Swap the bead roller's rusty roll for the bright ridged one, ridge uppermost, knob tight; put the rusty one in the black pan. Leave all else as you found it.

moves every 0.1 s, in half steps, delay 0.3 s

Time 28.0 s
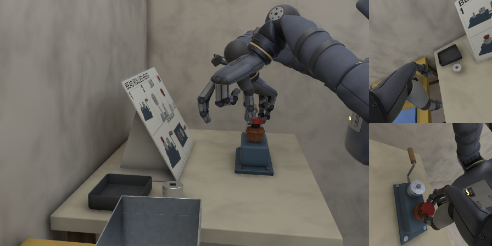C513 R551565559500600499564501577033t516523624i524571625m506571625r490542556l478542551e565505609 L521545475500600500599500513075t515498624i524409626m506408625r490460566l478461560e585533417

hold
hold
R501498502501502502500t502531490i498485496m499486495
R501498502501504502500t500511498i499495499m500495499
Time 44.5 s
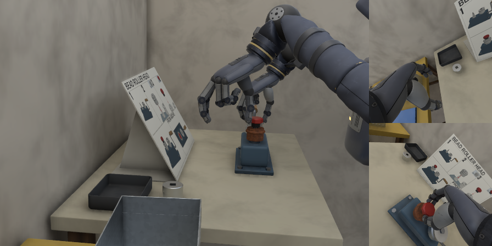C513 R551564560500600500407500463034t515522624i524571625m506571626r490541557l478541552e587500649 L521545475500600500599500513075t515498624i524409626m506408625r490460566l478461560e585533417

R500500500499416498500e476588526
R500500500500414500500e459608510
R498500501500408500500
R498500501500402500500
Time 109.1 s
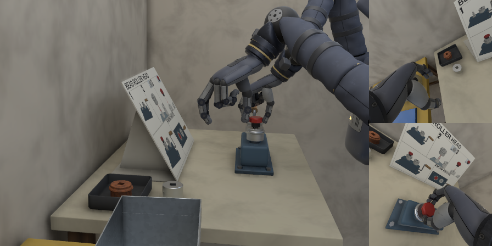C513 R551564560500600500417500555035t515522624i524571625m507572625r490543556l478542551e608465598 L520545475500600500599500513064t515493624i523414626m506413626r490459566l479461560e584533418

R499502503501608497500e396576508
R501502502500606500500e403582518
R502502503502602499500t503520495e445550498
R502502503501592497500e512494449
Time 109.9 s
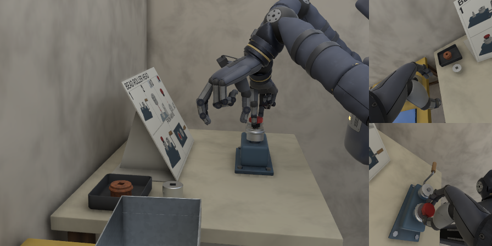C513 R551564560500600501546499589035t516521624i524570625m507571625r490543556l478542551e585480589 L520546475500600500599500513064t515493624i523414626m506413626r490459566l479461560e584533418

hold
R500502500
R500500500t502521495m500492498
hold
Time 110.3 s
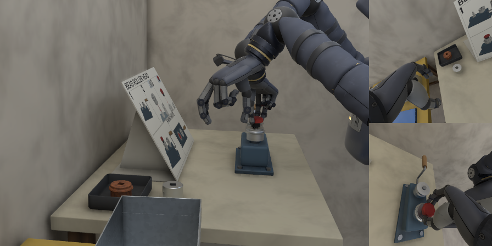C513 R551564560500600500556500583035t515521625i523570625m506571625r490543556l478542551e587479586 L520545475500600500599500513064t515493624i523414626m506413626r490459566l479461560e584533418

R501500502
hold
R500500500
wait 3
R501500502500498500500t501515497i499493498m500494498
R501502502500496500500t500504500i500498500m500498500
R501502502500494500500t500499500i500501500m500501500
R501502502500490500500t500498500i500502500m500503500e493504511
R498502501500480500500t500497500i500504500m500504500e490506518
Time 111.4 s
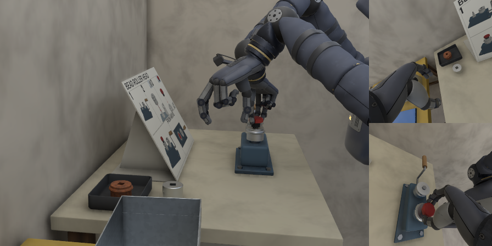C513 R551564560500600500556500583035t515521625i523571625m507571625r490543556l478542551e587479586 L520545475500600500599500513064t515493624i523414626m506413626r490459566l479461560e584533418

R498502501499464498500t499496500i500505500m500505500e486506527
R501500502500436500500i500505500m500504500r500499502l500499501e472514551
R503500501500410500500r500498506l500498505e458530578
R500500500500396500500t500500499r500498505l500499504e469526577
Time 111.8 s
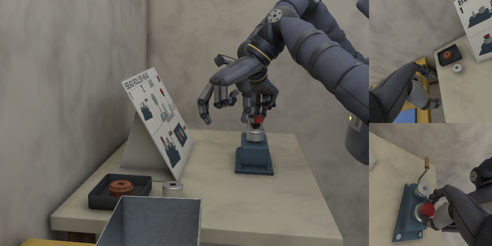C513 R551564560500600500545500589041t516518625i524574625m507574626r490543556l478542551e585479589 L520546475500600500599500513064t515493624i523414626m506413626r490459566l479461560e584533418

R498498501498394501500r500498507l501499506
R500498500499394503500e502502566
R502498499501396502500r500499504l501499504
R500500500500396500500l500500502
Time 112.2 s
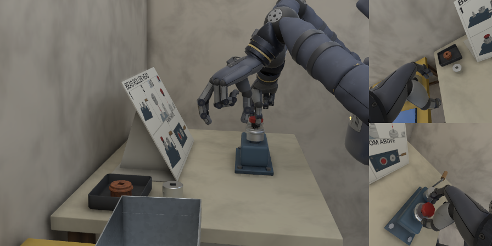C513 R551564560501600500480500598047t515515624i524578625m507578626r490541561l478540555e580483605 L520546475500600500599500513064t515493624i523414626m506413626r490459566l479461560e584533418

R498500501500394500500
R498500501500394500500r500500501l500500501e515528605
R501500502500394500500
R501500502500394500500
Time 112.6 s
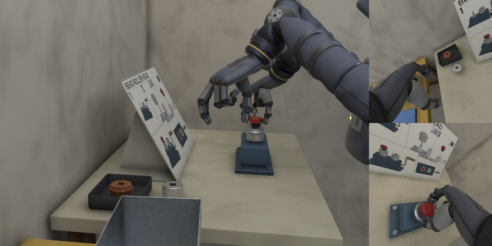C513 R551564560501600500417500555047t515516624i524578625m507578626r490540565l479539559e582486623 L520545475500600500599500513064t515493624i523414626m506413626r490459566l479461560e584533418

R500498500498396501500e522560603
R498500501498402501500
R498500501500408500500
R498500501500414500500
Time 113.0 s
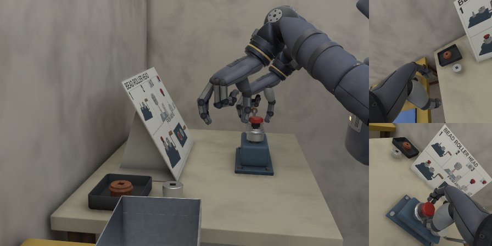C513 R551564560500600500405500470047t515516624i524578625m507578626r490540566l479539560e586497646 L520545475500600500599500512064t515493624i523414626m506413626r490459566l479461560e584533418

R498500501499418498500
R498500501499418498500e477586523
R498500501500414500500
R498502501500412500500
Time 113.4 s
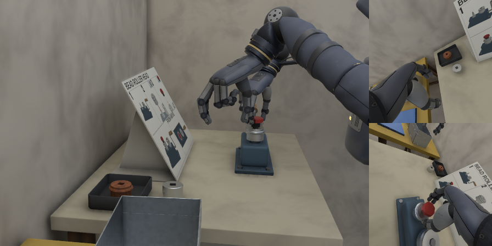C513 R551564560500600500436500423047t515516624i524578625m507578626r490540566l479539560e587510657 L520545475500600500599500513064t515493624i523414626m506413626r490459566l479461560e584533418

R500500500500406500500
R502500499500400500500
R502500499498394501500e446536439
R499500498498392501500
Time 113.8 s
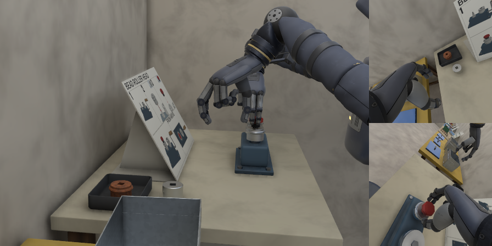C513 R551564560500600500494500400047t515516624i524578625m507578626r490540566l479539560e579525655 L520545476500600500599500513064t515493624i523414626m506413626r490459566l479461560e584533418

R499500498501392502500e447512415
R500502500501394502500
R500500500501394502500e460500412
R500500500503394501500e471474415
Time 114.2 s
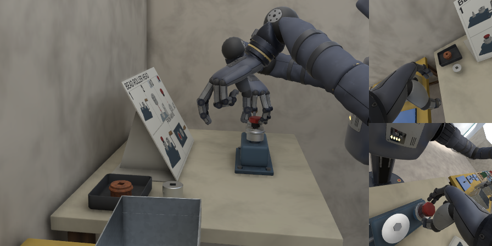C513 R551564560500600499566499425047t515516624i524578625m507578626r490540566l479539560e568532641 L520545475500600500599500513064t515493624i523414626m506413626r490459566l479461560e584533418

R500500500504394502500e485434420
R500500500502394503500e498414427
R500498500501392502500e514396429
R500500500500394500500e524396435
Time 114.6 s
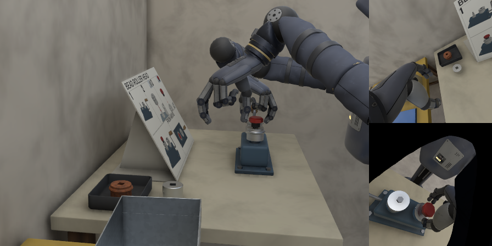C513 R551564560501600499600499494047t515516624i524578625m507578626r490540566l479539560e561526623 L520546475500600500599500512064t515493624i523414626m506413626r490459566l479461560e584533418

R500498500500412500500e524422451
R500498500500438500500e515456470
R500500500500466500500
hold
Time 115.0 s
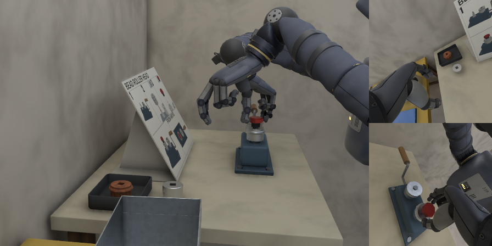C513 R551564560500600500576500565047t515516624i524578625m507578626r490540566l479539560e565507610 L520545475500600500599500513064t515493624i523414626m506413626r490459566l479461560e584533418

R500502500500498500500
hold
Ri500499500m500499500
Rt500509501i500491500m500490500
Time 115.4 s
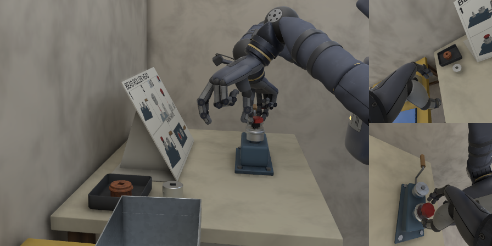C513 R551564560500600500560500580047t515516624i524578625m507578626r490540566l479539560e565505609 L520546475500600500599500512064t515493624i523414626m506413626r490459566l479461560e584533418

R499500498500502500500t500512501i500488500m500488500
R499500498500504500500t500508500i500493500m500496500
R500500500500506500500t501511498i499496499m499495498r500501499l500500499
R500500500500510500500t502526491i498489496m499488494r500500497l501500497
R500500500500514500500t503532488i498486495m499484493e503496501
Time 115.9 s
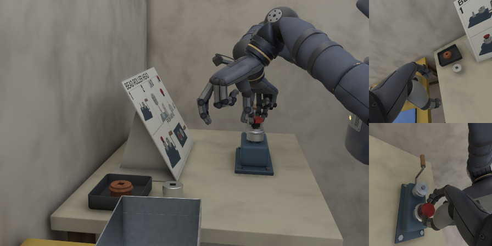C513 R551564560500600500560500580036t515520625i524571626m507572626r490540566l479539560e565505609 L520545475500600500599500513064t515493624i523414626m506413626r490459566l479461560e584533418

R500500500500530500500t503526492i499488497m500487495r500500497
R502498499500550500500t503529492i499485497m500484495r500500497l501500497e503498512
R501498502500574500500r500500497
R501498502498594501500t503529491r500500497e507498543
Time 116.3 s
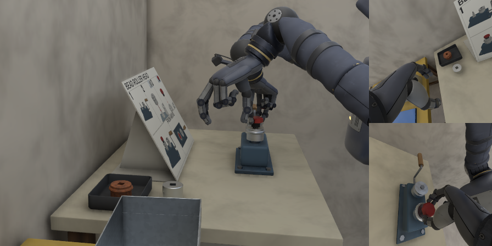C513 R551564560500600500567500574034t515522624i524571625m506572625r490540563l479539557e565505609 L520546475500600500599500513064t515493624i523414626m506413626r490459566l479461560e584533418

R500500500498604501500r500500497l500500498
R500500500500608500500t504532490i497484496m499483494l500500498e510518576
R500500500500608500500t504534488i497482495m499481493r500501497e508542593
R500500500500608500500i497483495l500501498e513558604
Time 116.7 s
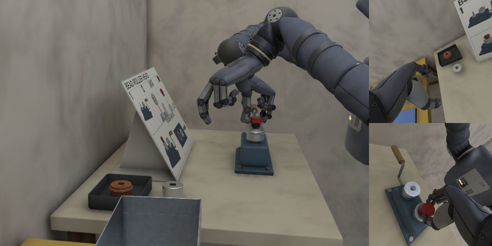C513 R551564560500600500597500524034t515522624i525571625m507572625r491540560l480539555e567505617 L520546475500600500599500513064t515493624i523414626m506413626r490459566l479461560e584533418

R500500500500608500500m499482493e522558603
R500500500500610500500
R500500500498610501500t504536487i497481495m499481493r499501499l500501499e558484582
R500500500498608501500
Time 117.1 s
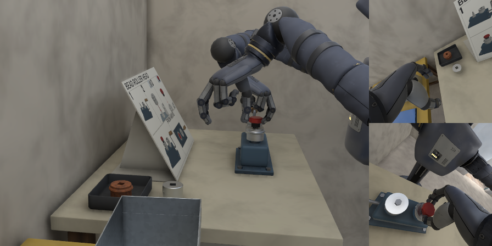C513 R551564560500600500585500447034t516522624i524571625m507571625r491541557l479540552e570515638 L520545475500600500599500512064t515493624i523414626m506413626r490459566l479461560e584533418

R500500500500606500500i498482495r499502499e568444548
R500500500500602500500t503535487m499482493l500501500
R500500500500598500500t503534488i498483495e569404499
R500500500500590500500
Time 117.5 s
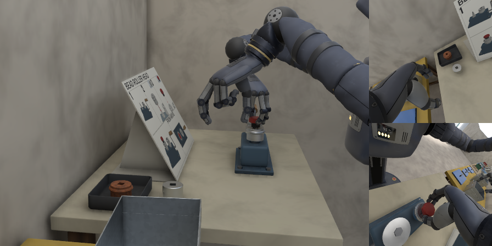C513 R551564560500600500520500402034t516522624i524571625m507571625r490541556l478541551e583508652 L520545475500600500599500513064t515493624i523414626m506413626r490459566l479461560e584533418

R499500498500586500500t503532489m499483494r500501500e575366426
R501500497500584500500
R501500497500582500500
R499500498500580500500t502527492i498487497m500486496
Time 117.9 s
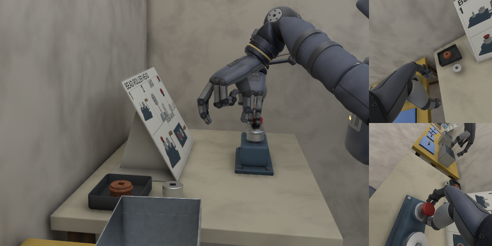C513 R551564560500600500453500412034t515522624i524570625m506571625r490543556l478542551e598485645 L520545475500600500599500513064t515493624i523414626m506413626r490459566l479461560e584533418

R500498500500578500500e595428314
R500500500502576499500t503530490i498486496m500485494e557468376
R498500501500578500500t504531490i498484496m500483494e517492434
R498500501500590500500t504532489e484504465
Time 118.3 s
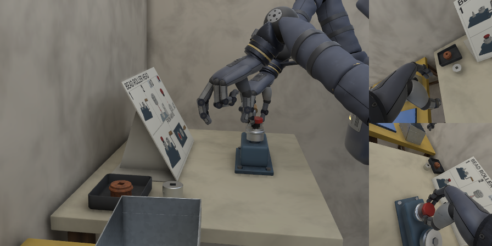C513 R551564559500600500412500453034t515522624i524571625m506571626r490543556l478542551e618462608 L520545475500600500599500513064t515493624i523414626m506413626r490459566l479461560e584533418

R498500501500602500500t504533488i498483495e454514476
R500500500500608500500e429524482
R500500500500610500500t503533489m499483494e410534486
R500500500499610498500e398546488
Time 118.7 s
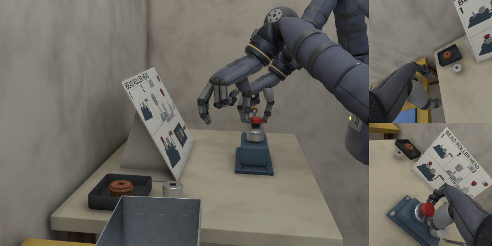C513 R551564560500600500403500524034t516522624i524571625m506571626r490543556l478542551e616462598 L520545475500600500599500513064t515493624i523414626m506413626r490459566l479461560e584533418

R500500500499610498500e393556496
R500500500500608500500e393568503
R500500500500608500500e398578512
R500500500499608498500e414576516
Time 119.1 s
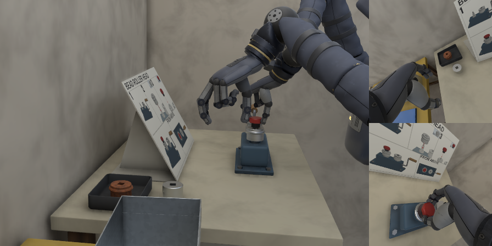C513 R551564560500600500442500581034t515522624i524570625m506571626r490543556l478542551e596471596 L520545475500600500599500513064t515493624i523414626m506413626r490459566l479461560e584533418

R501500502499606498500t503532490i498484496m500484494e475526473
R503500501500590500500e534478431
R502500499501568502500e549468422
R500500500498538501500e530484452
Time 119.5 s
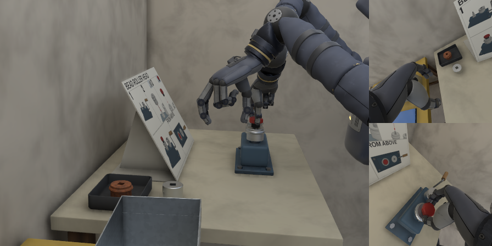C513 R551564560501600500518500598034t515522624i523570625m506571625r490543556l478542551e581483596 L520546475500600500599500513064t515493624i523414626m506413626r490459566l479461560e584533418

hold
Rt501531490
hold
Rt501522494i499489497m500489496
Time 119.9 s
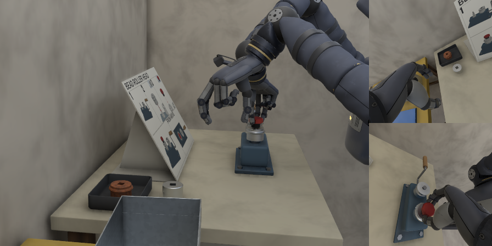C513 R551564560500600500557500582034t516522624i524571626m506571625r490543556l478542551e587479585 L520545475500600500599500513064t515493624i523414626m506413626r490459566l479461560e584533418

R500500500500498500500t500506499i500497499m500497499
R500500500500496500500t500499500i500501500m500501500
R500500500500494500500t500498500i500502500m500502500e495502508
R500500500500490500500t500497500i500503500m500503500e492504514
R500500500500478500500t500495500i500504500m500504500e491504517
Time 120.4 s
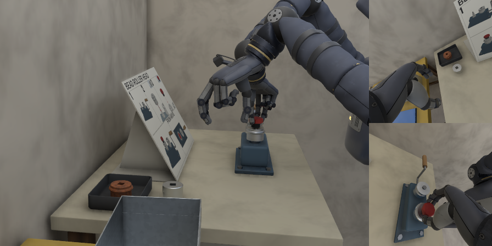C513 R551564560500600500556500583036t516521624i524571625m506571626r490543556l478542551e587479585 L520545475500600500599500513064t515493624i523414626m506413626r490459566l479461560e584533418

R500500500500462500500t499494500i500506500m500506500r500500503l500500503e487504529
R501500502500432500500t499497500i500503500m500504500r500498506l501498505e473514556
R501500502500406500500r500496505l500499503e458530578
R498500501500396500500t500501500r500498505l501498505e470524576
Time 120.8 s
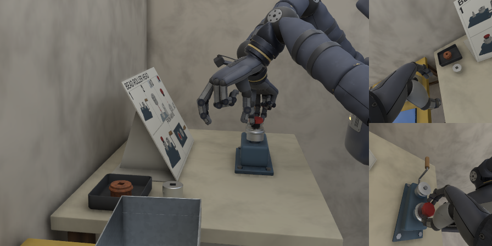C513 R551564560500600500545500589044t516517625i524575625m506575626r490543556l478542551e585480589 L520546475500600500599500513064t515493624i523414626m506413626r490459566l479461560e584533418

R497500499498396501500m500499500r500501503
R500498500500394500500t500501500r500501503l501499504e502502566
R502498499501394502500r500500502l500500502
R500500500498396501500l500500501
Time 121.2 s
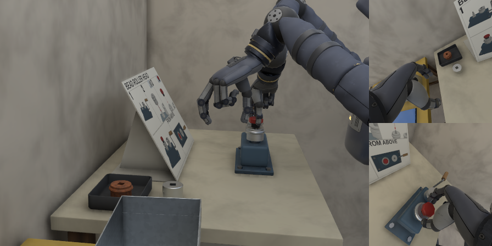C513 R551564560501600500478500598048t515515625i524578625m506578626r490540563l478540556e580483605 L520546476500600500599500513064t515493624i523414626m506413626r490459566l479461560e584533418

R498500501500396500500r500499501
R499500503500394500500
R501500502500394500500e518542613
R501500502500394500500
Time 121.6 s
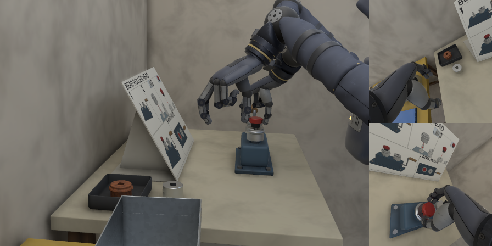C513 R551564560500600500411500545047t515515625i524578625m506578626r490540565l478539559e582486623 L520545475500600500599500512064t515493624i523414626m506413626r490459566l479461560e584533418

R500500500500396500500e521560602
R500500500498402501500
R498500501497410499500
R498500501499414498500
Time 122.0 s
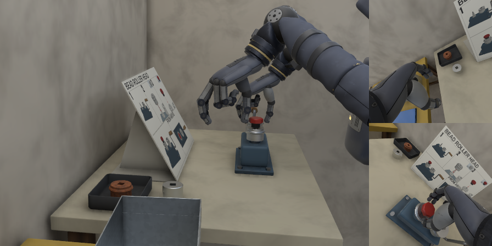C513 R551564560500600501403500478047t515515625i524578625m506578626r490540566l479539559e586497645 L520545475500600500599500513064t515493624i523414626m506413626r490459566l479461560e584533418

R498500501500416500500
R497500499500418500500e476584521
R500500500500416500500
R499502503500412500500
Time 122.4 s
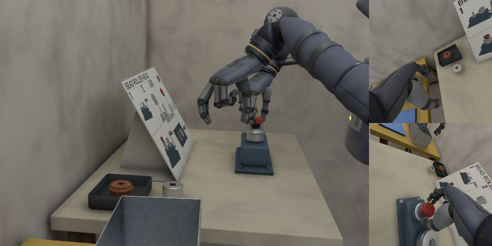C513 R551564560500600500438500422047t515515625i524578625m506578626r490540566l479539559e587510657 L520545475500600500599500513064t515493624i523414626m506413626r490459566l479461560e584533418

R500500500500406500500
R499500498500398500500
R499500498500394500500e443536436
R499502498500392500500
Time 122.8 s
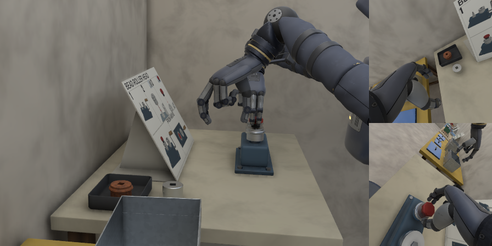C513 R551564560500600500496500400047t515515625i524578625m506578626r490540566l479539559e579525655 L520545476500600500599500513064t515493624i523414626m506413626r490459566l479461560e584533418

R500500500500392500500e448514417
R502502499500394500500
R502500499501394502500e463500413
R500502500502392503500e474468418
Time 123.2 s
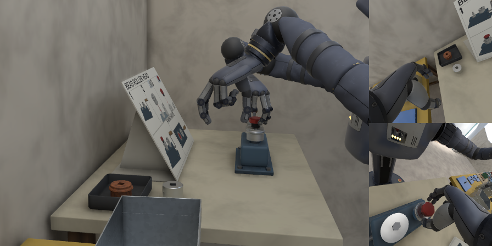C513 R551564560500600499574499433047t515515625i524578625m506578626r490540566l479539559e567532640 L520545475500600500599500512064t515493624i523414626m506413626r490459566l479461560e584533418

R500500500502392503500e488426421
R500498500503394501500e500408426
R500498500503394501500e514400429
R500500500501396502500e524400435
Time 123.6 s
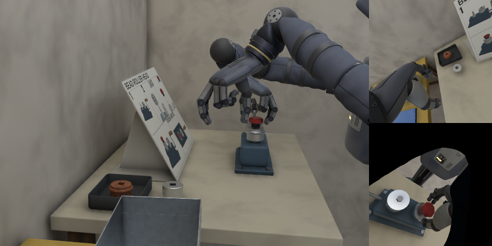C513 R551564560500600499600500496047t515515625i524578625m506578626r490540566l479539559e561526623 L520546475500600500599500513064t515493624i523414626m506413626r490459566l479461560e584533418

R500500500500414500500e524426454
R500498500500442500500e515460475
R499500503500468500500
hold
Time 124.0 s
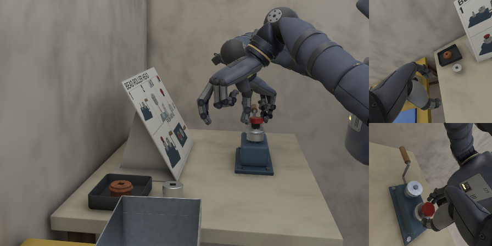C513 R551564559500600500575500566047t515515625i524578625m506578626r490540566l479539559e565507610 L520546475500600500599500513064t515493624i523414626m506413626r490459566l479461560e584533418

R500500500
hold
Rt500502500i500498500m500498500
Rt500510500i500490500m500489500
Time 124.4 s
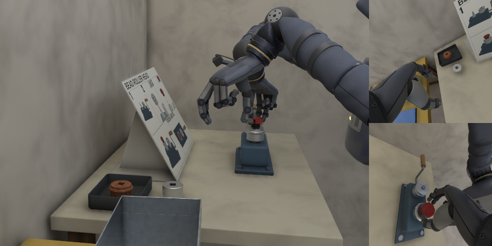C513 R551564560500600500560500580047t515515625i524578625m506578626r490540566l479539559e565505609 L520545475500600500599500513064t515493624i523414626m506413626r490459566l479461560e584533418

R500500500500502500500t500506499i500497500m500497499
R500500500500504500500t500501500i500499500m500498500
R499500498500506500500t500509498i499495499m500494498
R500500500500510500500t502525494i498486497m500486496r500500498l500500498
R500500500500516500500t504538486i498479494m500479492r500500497l501500497e502496503
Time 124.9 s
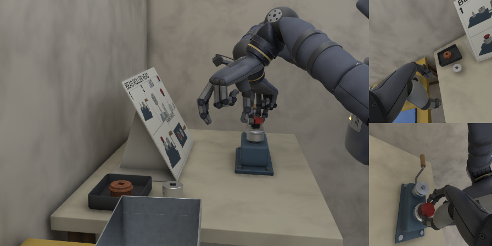C513 R551564560500600500561500579039t515520624i524574626m506573625r490540566l479539559e565505609 L520545475500600500599500513064t515493624i523414626m506413626r490459566l479461560e584533418

R500500500500532500500t505539485i498479494m500479492
R500500500500552500500t505539485i498479494m499479492r500500497l501501497e502498515
R500500500498576501500i497479494r500500497
R500500500498594501500l500500498e508498542
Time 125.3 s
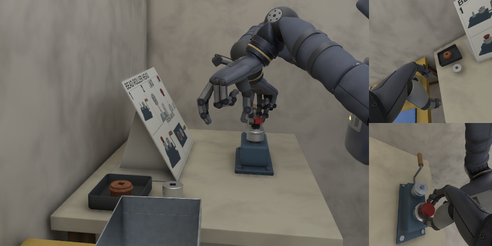C513 R551564559500600500568500573034t514522624i524571625m506571625r490540564l479539557e565505609 L520545475500600500599500512064t515493624i523414626m506413626r490459566l479461560e584533418

R500500500500604500500t505537486i496480494m500480492r500500497l500500498e508508560
R500500500500608500500t504535487i497481495m500481493l500500498e509520578
R500500500500610500500t504534488m500482493r500501497l500501498e510542596
R500500500500608500500t503533488i498482495l500501498e516552602
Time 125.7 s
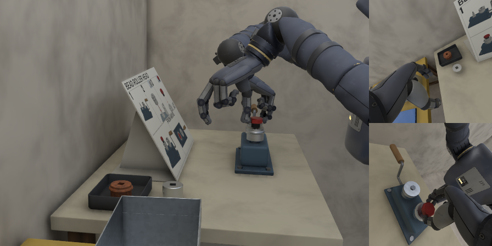C513 R551564560500600500597500522033t515523624i525571625m505571625r490540560l479540555e567506618 L520546475500600500599500512064t515493624i523414626m506413626r490459566l479461560e584533418

R500500500498608501500t503533489m500483494e527546600
R500500500498610501500t503532489i497483495r500501499l500501499
R500500500500610500500m500484494l500501499
R500500500500608500500t503531489r499501499
